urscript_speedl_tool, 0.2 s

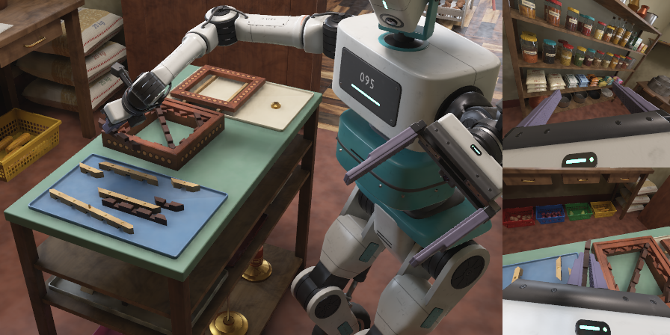R -353 854 1423, -50 70 51, 72 0 69, 13. L 186 528 659, -82 29 -49, -57 -44 69, 128. Base. Camera 967, 1 57 82, 100 -1 0

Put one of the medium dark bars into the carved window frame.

speedl(in_tool([0.061, 0.200, 0.061, -0.48, -0.01, 0.48]), a=5) # right
rq_move(255) # right
speedl(in_tool([0.000, 0.000, 0.000, 0.00, 0.00, 0.00]), a=5) # left
rq_move(0) # left
set_base([0.000, 0.000, 0.00])
